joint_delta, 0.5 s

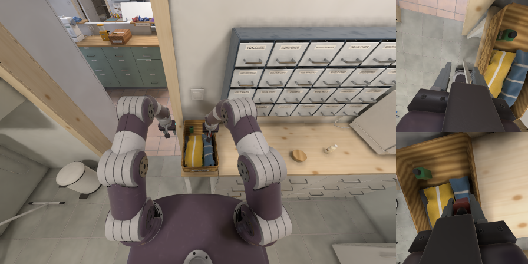R joints -15 41 20 84 -19 16 33, 564 -73 131, 34 0 -94, 0 -100 0, 36. L joints -1 38 23 80 0 26 1, 557 183 139, 20 -1 -98, 1 -100 1, 50. Torso joints 805. Base. Head 0 52. Camera 19 1 825, 62 0 -78, 0 -100 0

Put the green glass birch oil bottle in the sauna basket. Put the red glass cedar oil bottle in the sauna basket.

R484663410306569616439496 L500500500500501500499500 B500500500 E500500
